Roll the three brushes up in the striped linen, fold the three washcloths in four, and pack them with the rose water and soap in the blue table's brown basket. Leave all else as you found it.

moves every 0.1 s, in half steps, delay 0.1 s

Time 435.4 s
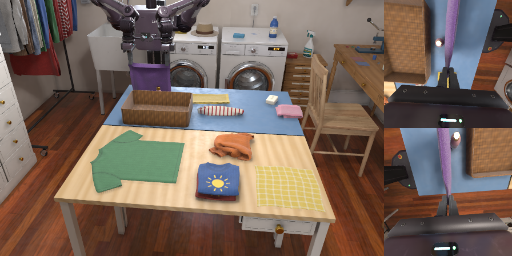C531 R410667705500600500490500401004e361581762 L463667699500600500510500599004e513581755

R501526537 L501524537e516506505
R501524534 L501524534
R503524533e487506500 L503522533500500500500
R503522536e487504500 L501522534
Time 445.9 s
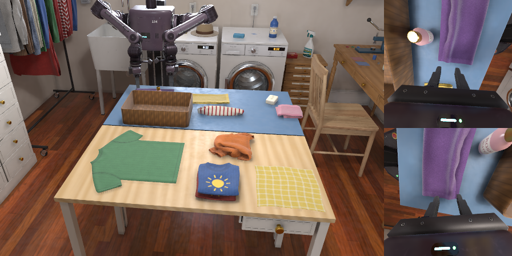C531 R416704710500600500525500403043e363597751 L469700706500600499506501600033e525603747

R519490511500464500503 L513480507500502500500
R519492508499464498500e522486503 L514480505
R519494508499464498500 L514482505
R517498509500468500500 L514484505
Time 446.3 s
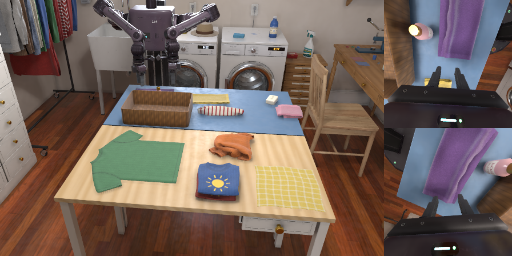C531 R421702712500600500551500414049e367594752 L472696707500600499506501600033e528601749

R515500509500470500504 L514486505
R515498506500472500500 L515486503
R516498508500472500500 L515486503500502500500
R516498508500472500500 L515486503
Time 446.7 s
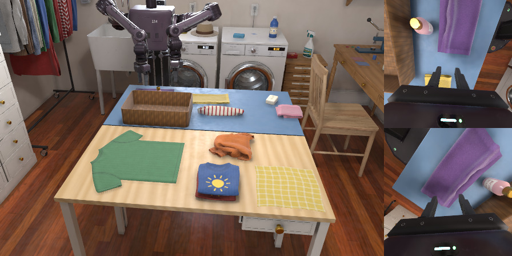C531 R425702713500600500570500428053e371592752 L476693707500600499506501600033e531600752

R515498506500472500503 L516486505
R515500506499472498500 L518488504e505492509
R515502506499474498500 L518488504
R513502507500474500500 L517488502500502500500
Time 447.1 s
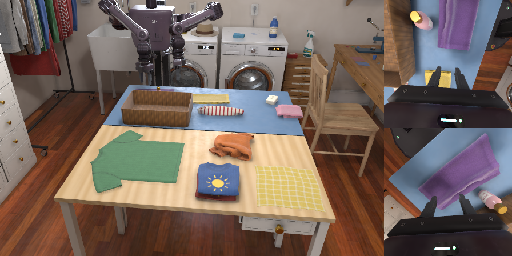C531 R429702714500600500583500445056e375591753 L480691708499600499508501600033e534599755

R515500506500474500503 L518490504
R515500506500474500500 L518490504
R515502506500476500500e524498504 L518492504
R515504506500476500500 L518492504500502497500
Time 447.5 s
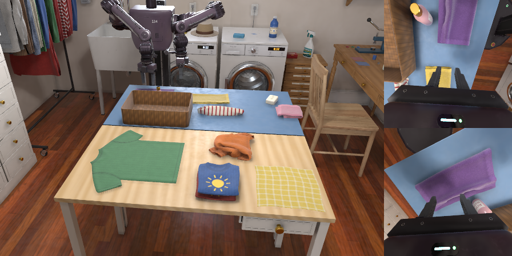C531 R432702715500600500592500460059e379591753 L483689708499600499508501600033e537599757

R512504506500476500500e512508496 L518492504
R512504506499476498500e501518489 L517492502500502500500
R514506505499478498503e503520488 L517496502
R515506503500478500500e511516491 L517496502
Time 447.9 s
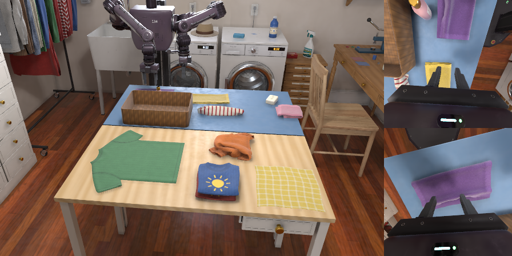C531 R435703716500600500598500478059e381592753 L488687708500600500509500600033e539599759

R511506504500480500500e512514493 L517496502
R506504505500488500500e506512495 L511498504
hold
hold
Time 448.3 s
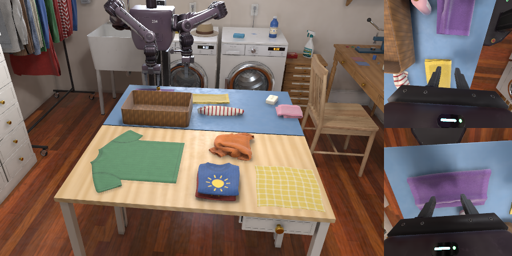C531 R438705716500600500600500494062e383594751 L492687708500600500510500600033e541600761

hold
R498498501
hold
hold
hold
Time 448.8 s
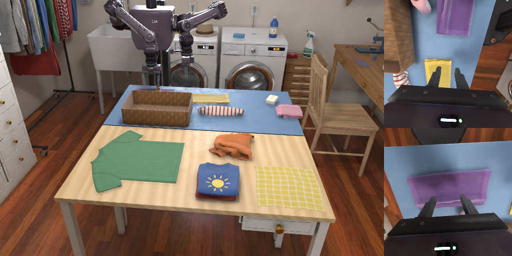C531 R438705716500600500600500494062e383594751 L492687708500600500510500600033e541600761

R500506503500498500500
R501516502
R503528500e505530486
R503536500e501540482
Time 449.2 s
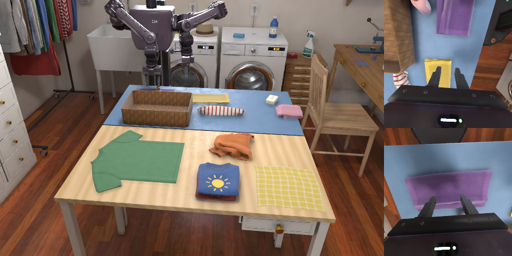C531 R439708716500600500600500495062e384595751 L492687708500600500510500600033e541600761

R501538502e502540483
R500536503e502536486
R498530501e500534487
R498520501e500528490
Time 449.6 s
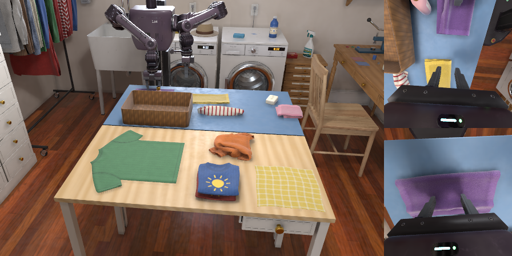C531 R439715716500600500600500495062e384603747 L492687708500600500510500600033e541600761

R497510502e499514496
Re500508497
hold
hold
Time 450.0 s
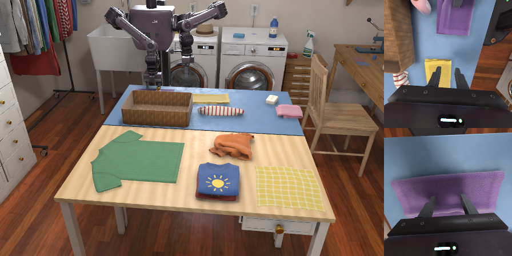C531 R439718716500600500600500495062e383607746 L492687708500600500510500600033e541600761

hold
R500502503
hold
R498502501
R498504501500500500494
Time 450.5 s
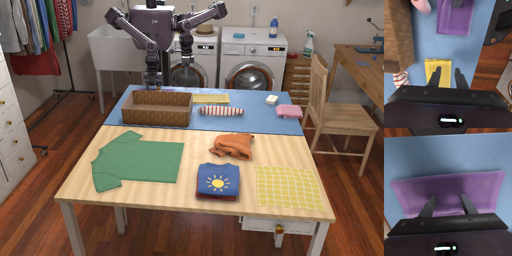C531 R439718716500600500600500495062e383607746 L492687708500600500510500600033e541600761

hold
R498502501499500498494
L498498501
R497504502
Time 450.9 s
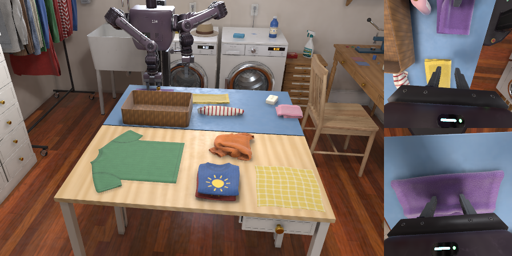C531 R439719716500600500600500495056e383607746 L492687708500600500510500600033e541600761

hold
R497504502500500500494
hold
R500504503500500500494
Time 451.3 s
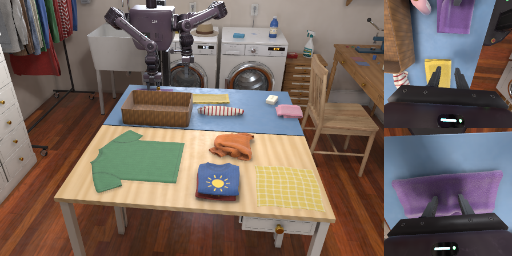C531 R439719716501600500600499495050e383607746 L492687708500600500510500600033e541600761

hold
R498504504500500500495
hold
R497504502500500500494
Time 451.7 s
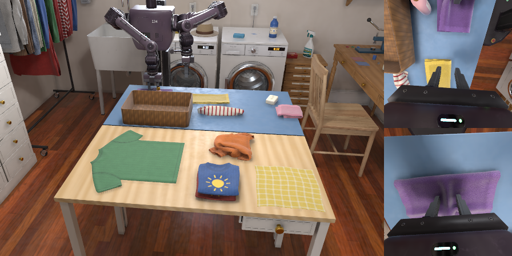C531 R439719716500600500600500495040e383607746 L492687708500600500510500600033e541600761

hold
R497504502500500500494
hold
R497504502500500500494
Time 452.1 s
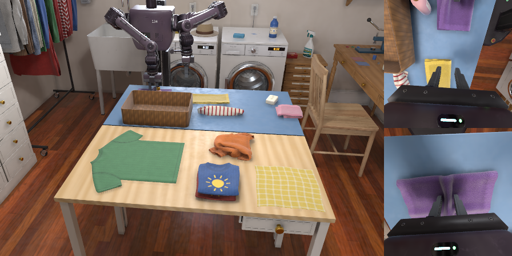C531 R439719716500600500600500495029e383607746 L492687708500600500510500600033e541600761

hold
R498504504500500500494
hold
R497504502500500500494
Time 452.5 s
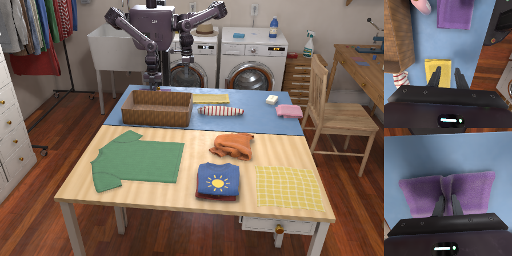C531 R439719716500600500600500495018e383607746 L492687708500600500510500600033e541600761

hold
R498504504500500500495
hold
R497504502501498502497
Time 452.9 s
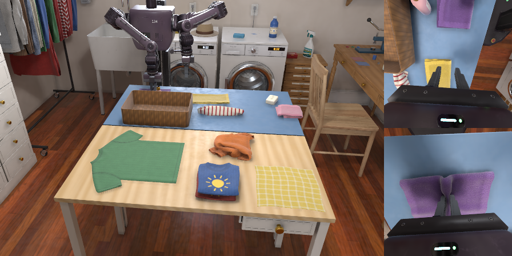C531 R439719716500600499600499495010e383607746 L492687708500600500510500600033e541600761

hold
R498504504500500500497
hold
R497504502500500500497
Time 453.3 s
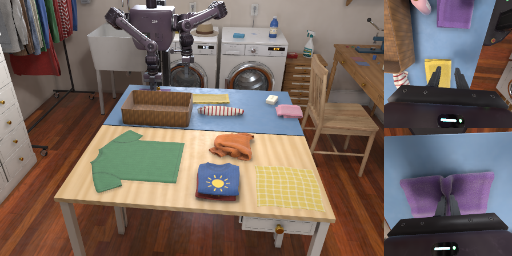C531 R439719716500600500600500495009e383607746 L492687708500600500510500600033e541600761

hold
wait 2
R498494504
R498482504
R498474501
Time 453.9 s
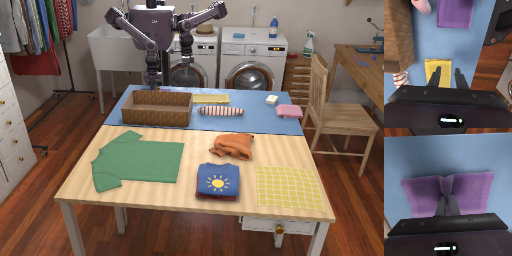C531 R439718716500600500600500495009e383607746 L492687708500600500510500600033e541600761

R498468501
R498466504502502499500
R495466504
R494462502
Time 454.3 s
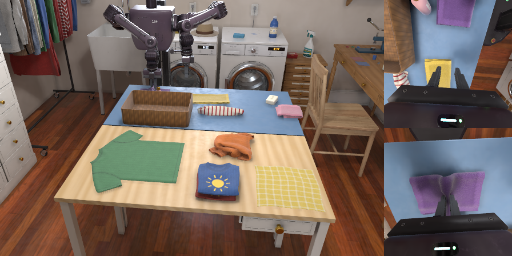C531 R439711716500600501600500494009e381604747 L492687708500600500510500600033e541600761

R491460502
R488460504
R488462504500502500500
R487462503
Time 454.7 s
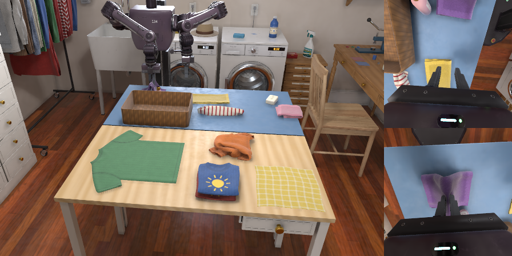C531 R437703716501600500600499494009e378599749 L492687708500600500510500600033e541600761

R485464504501502502500
R482466503500502500500
R482468503500502500500
R481472505500504500500
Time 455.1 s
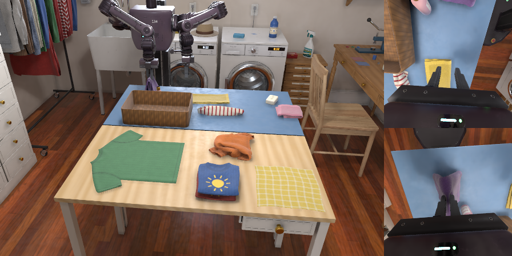C531 R434695716500600501600500492009e375594751 L492687708500600500510500600033e541600761

R481474505
R481478505500502500500
R482480503500504500500e493486511
R490486503e498490507
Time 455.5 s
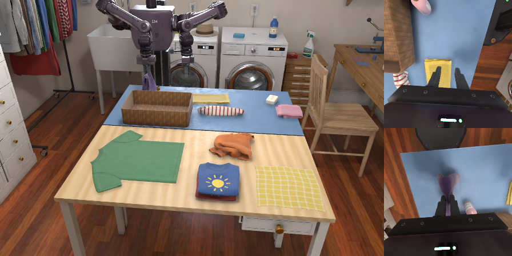C531 R431690717500600501600500490009e371591753 L492687708500600500510500600033e541600761

hold
hold
hold
R497500502
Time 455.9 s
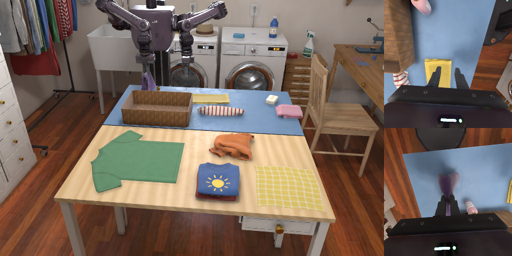C531 R430689717500600501599500489009e370589754 L492687708500600500510500600033e541600761

hold
R497500502
R497500502
hold
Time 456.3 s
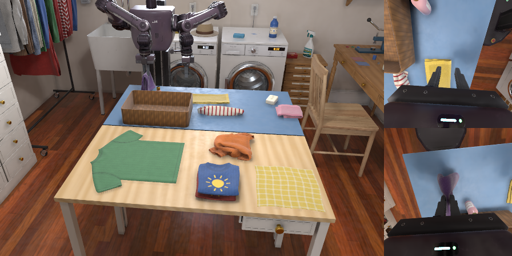C531 R430689717500600501599500489009e370590754 L492687708500600500510500600033e541600761

hold
hold
hold
hold
